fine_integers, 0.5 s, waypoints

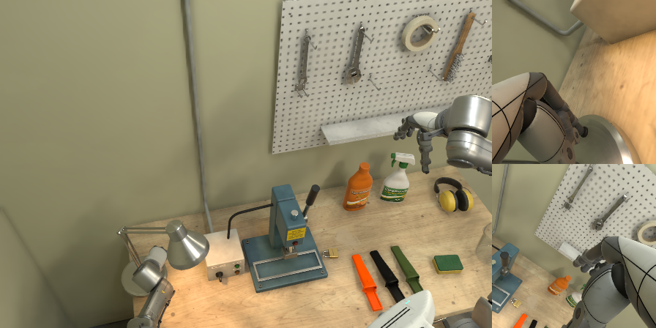R 496 -203 740, 0 0 -100, 100 0 0, 104, tips 9 -10 133, 25 112 135, 7 113 135, -11 113 131. L 763 495 37, 31 22 -93, -83 53 -15, 0, tips 23 -48 87, 19 -51 134, 7 -47 80, -11 -43 71. Camera -194 399 1560, 66 -17 -73, -24 -97 1
49588,-20268,74017,-22218,-22199,13,10370,876,-994,13308,2491,11222,13493,654,11266,13535,-1140,11305,13135,76299,49548,3727,-13549,23990,577,0,2251,-4769,8659,1884,-5105,13433,663,-4696,7994,-1054,-4332,7121

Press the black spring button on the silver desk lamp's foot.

49794,-20198,73953,-22211,-22201,9,10370,876,-993,13308,2491,11222,13493,654,11266,13535,-1140,11305,13136,76376,49555,3648,-13548,24030,601,0,2258,-4763,8653,1788,-5235,13444,661,-4697,7986,-1056,-4333,7114
